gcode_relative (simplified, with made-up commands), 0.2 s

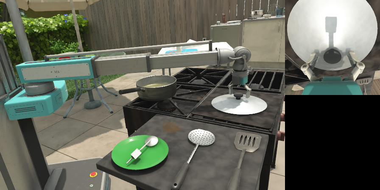R 1029 -203 807, 0 0 -100, 58 -82 0, 70. Camera 541 -1125 1219, 4 94 -35, 99 -8 -11

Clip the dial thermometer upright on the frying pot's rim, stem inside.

G91 G1 X-5.1 Y-3.6 Z-0.5 A-0.7 B-0.1 C0.0 S69.8
